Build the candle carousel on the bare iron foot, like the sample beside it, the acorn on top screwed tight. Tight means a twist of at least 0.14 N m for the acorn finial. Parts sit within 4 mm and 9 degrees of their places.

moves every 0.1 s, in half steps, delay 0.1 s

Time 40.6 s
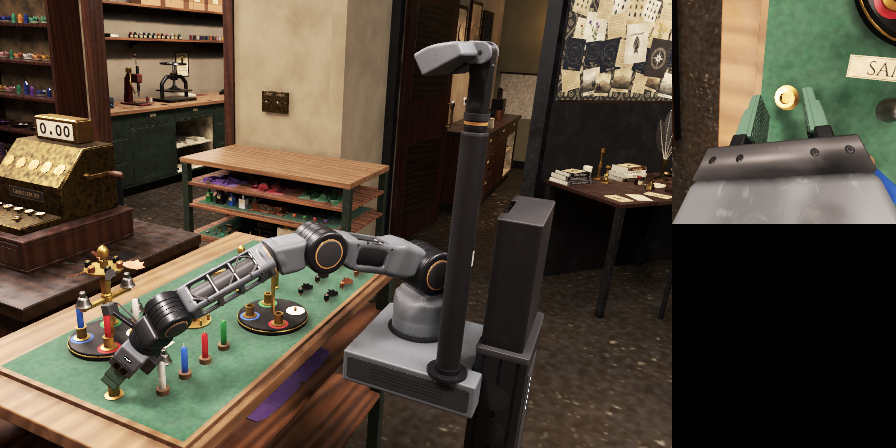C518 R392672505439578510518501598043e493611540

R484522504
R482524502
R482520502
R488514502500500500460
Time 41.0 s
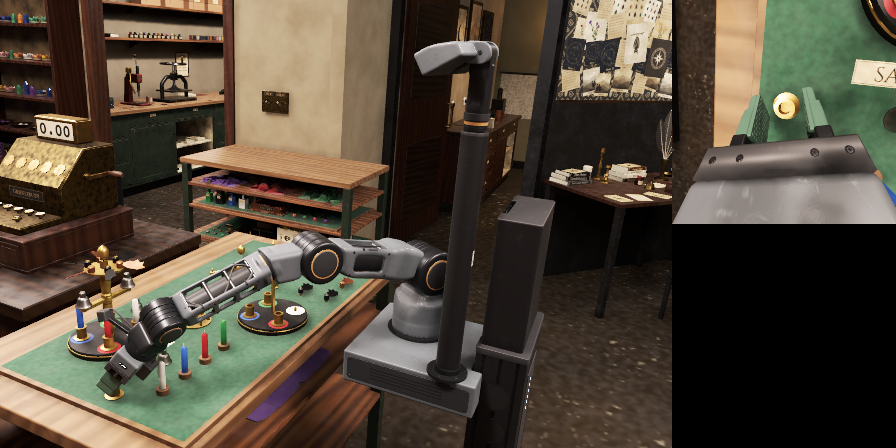C518 R388676505439578511518501598043e491619540

R494508502500500500460
R498502502500500500460
hold
R500500500
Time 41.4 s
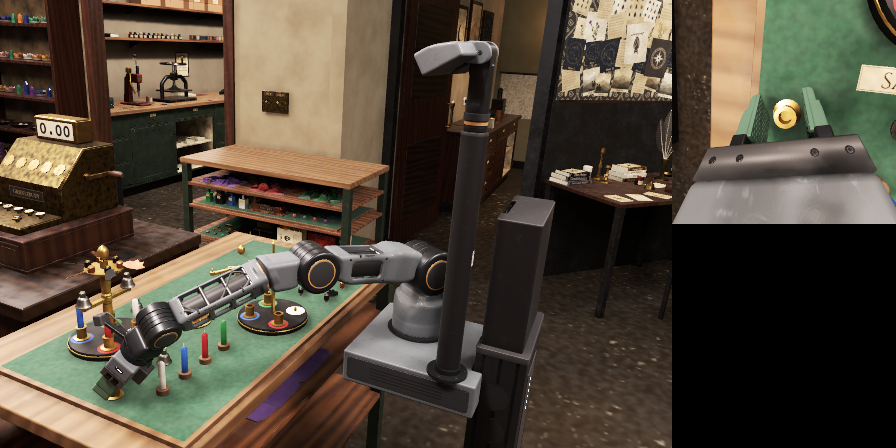C518 R387678506439579511518500598039e490621540

R500500500500500500466
hold
hold
hold
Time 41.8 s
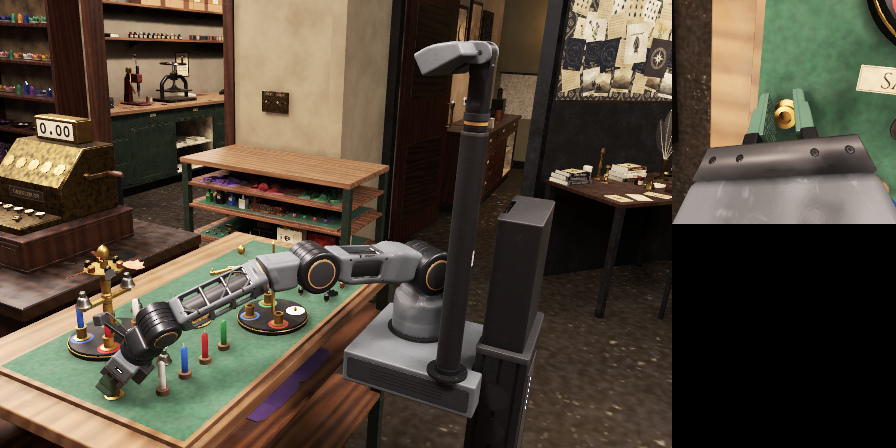C518 R387678506439579511518500598023e490622540

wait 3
R500488500
R502476502
R506466510500494500500
R510460522500488500500
R520450536500480500500
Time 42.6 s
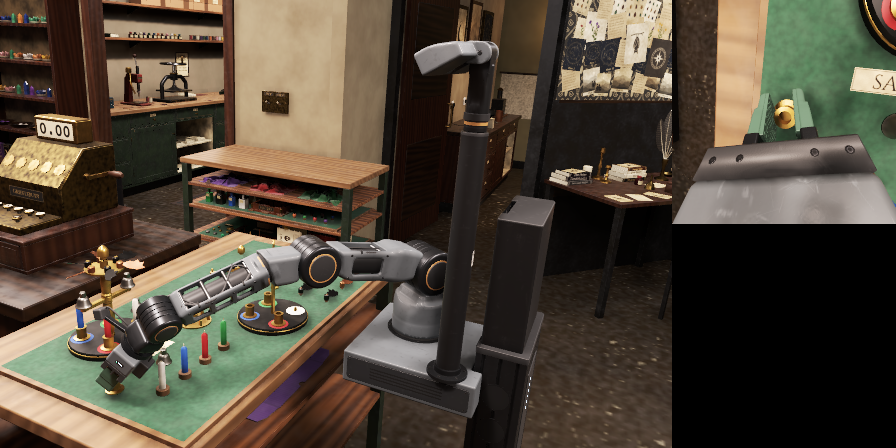C518 R388673507439578509515500599023e492612542

R532444546500474500500
R544442556500468498500
R550446558500464498500
R554452558500464498500
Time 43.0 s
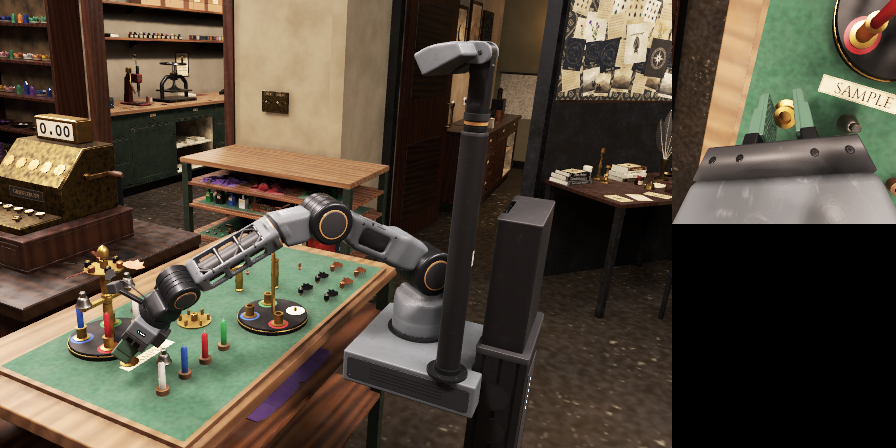C518 R395661518438578496494500600023e500588553

R558458554500466498500
R556466548500468500500
R554474542500470500500
R552480540500472498500
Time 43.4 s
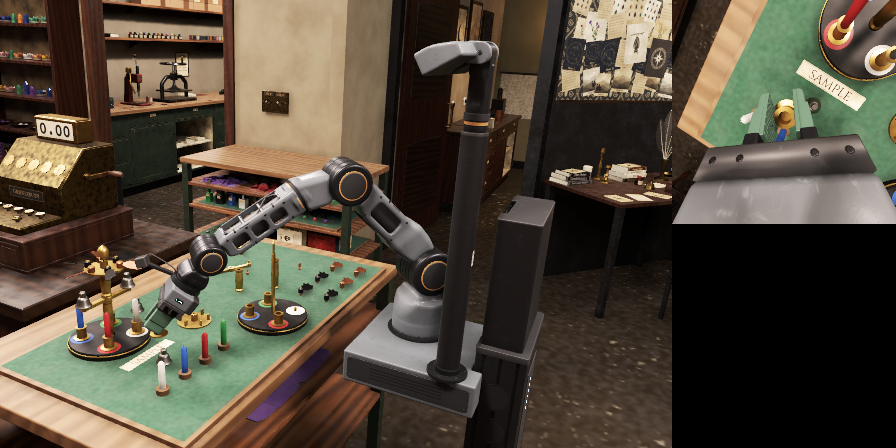C518 R408652529440578481469500595023e510574563

R554482538502472498500
R560484540502470498500
R566484542500468498500
R574486546500466498500
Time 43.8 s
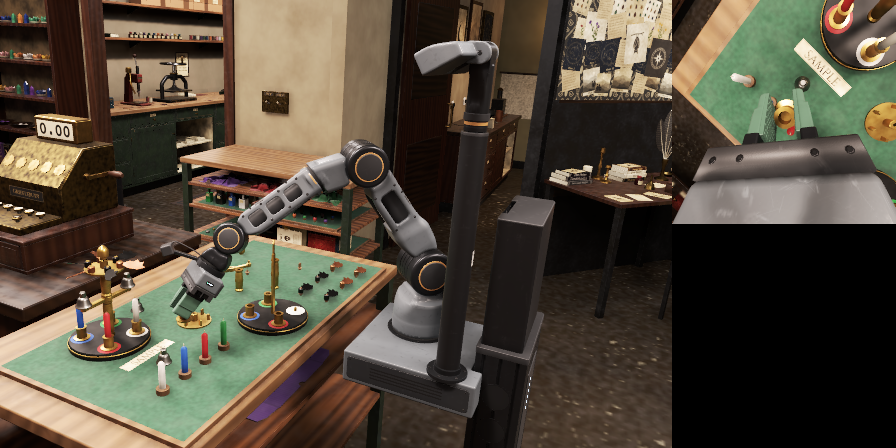C518 R420648537446579469449499586023e520566570

R582490549500464500500
R588496549500462500500
R592502551500462498500
R592508553500462498500
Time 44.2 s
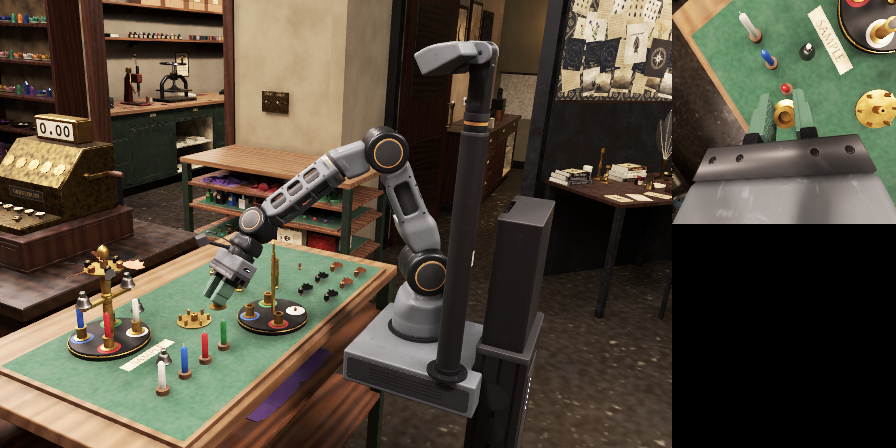C518 R439646548456579456428499570023e532560576

R592512553500462498500
R592518555500464498500
R590524557500466498500
R584530561500468498500
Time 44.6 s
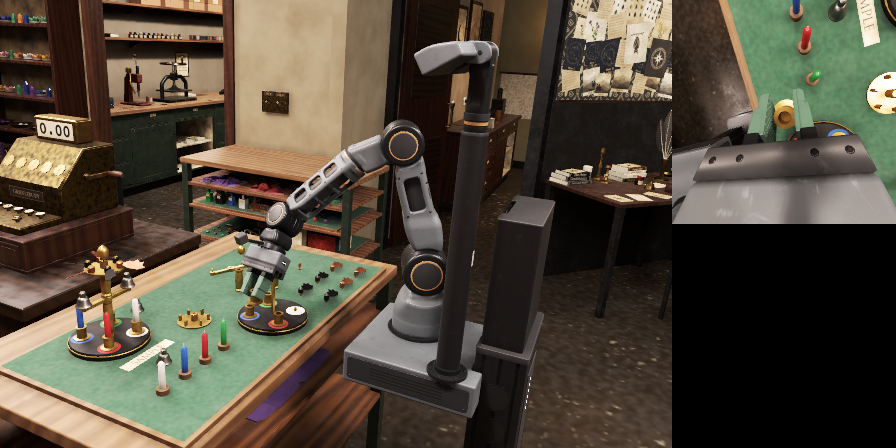C518 R459649560469579447413499549023e541557580

R578536565502470498500
R568542572502472498500
R557546578500476498500
R539550586500480498500
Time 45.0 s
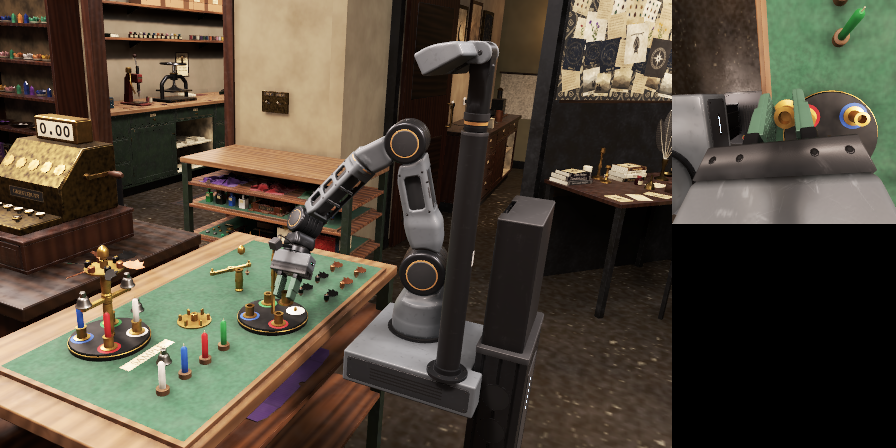C518 R475657575481579442404498529023e539558585

R521550590502484498500
R503544582502490498500
R490536570500494498500
R486526552
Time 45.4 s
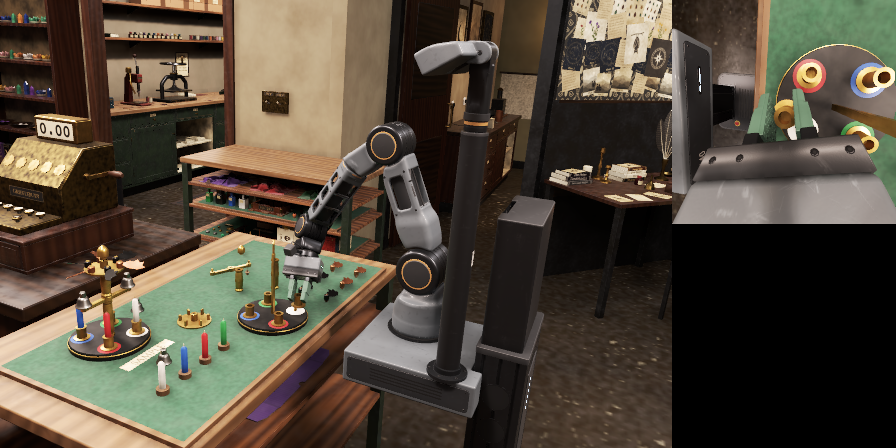C518 R478667593487579441402499520023e530563596

R486516534
R492506516
hold
R500500502
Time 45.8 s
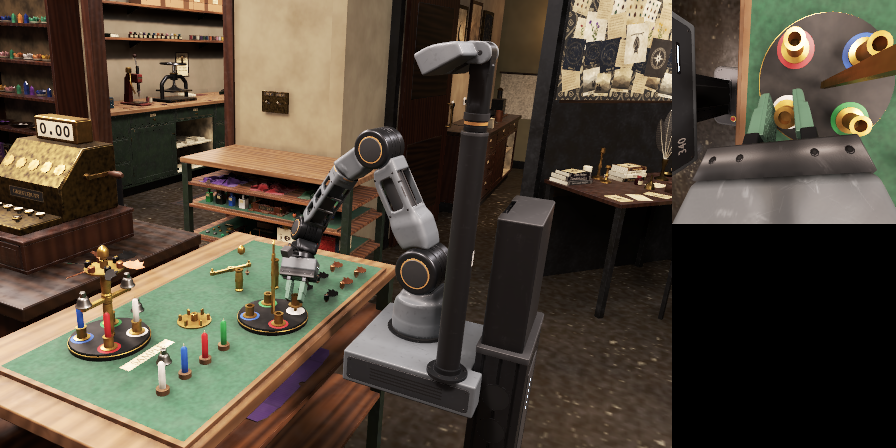C518 R476670599488579440402499519023e527565599

hold
hold
R500502500
R500504500
R500504500
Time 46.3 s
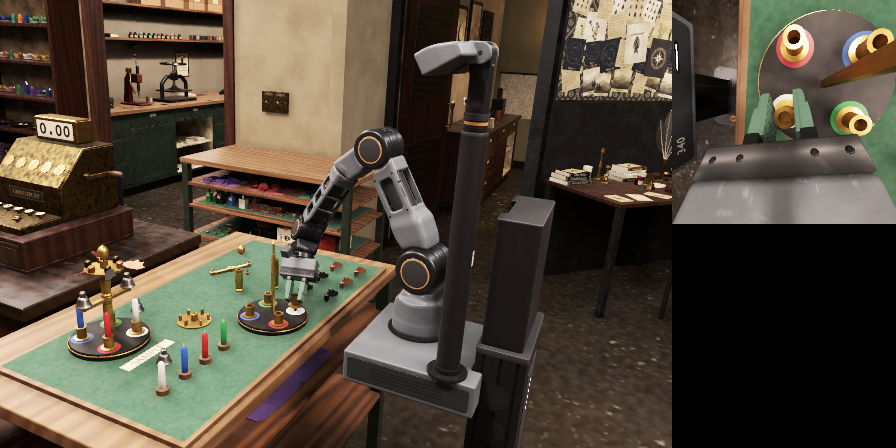C518 R476670599488579441402499519023e526565599

R500506500
R500508500
R500510500
R500510502
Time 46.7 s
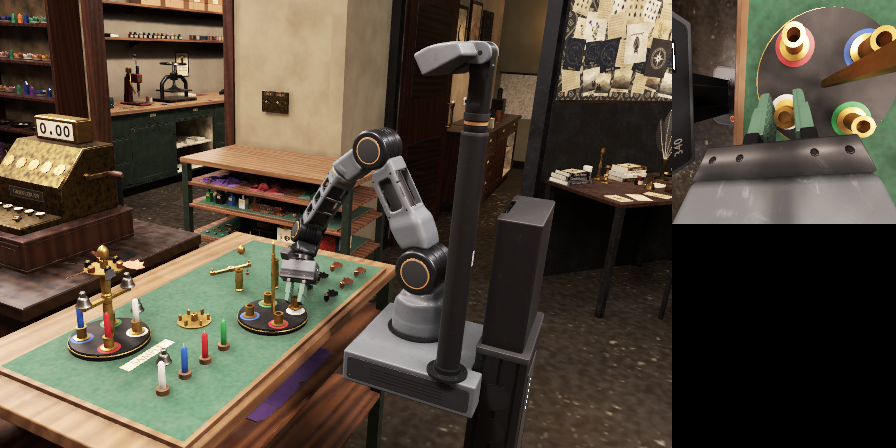C518 R476672599488579440402499519023e525566600

R500510502
R500510500
R500506500502500502512
hold
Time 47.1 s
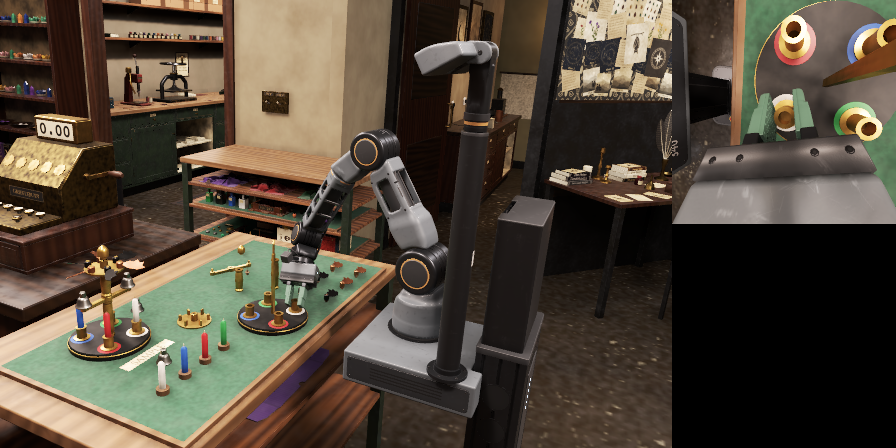C518 R476674599488580441402499519023e524567600

R500502500500500500500
hold
hold
hold
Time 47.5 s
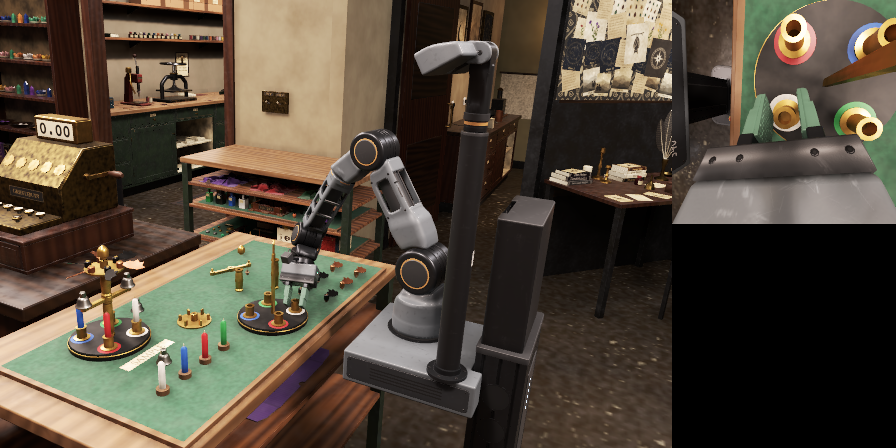C518 R476674599488580441402499519035e524567601

hold
hold
R500490508
R502478516
R504468528500502500500
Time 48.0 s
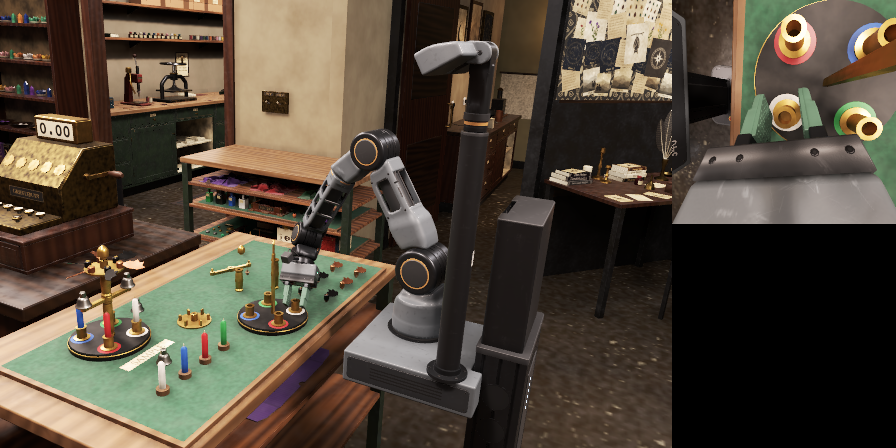C518 R476673600488580441402499519035e526566600

R502462540500504500506
R498458562498510500500
R495460580494516502500
R493464590494520502500
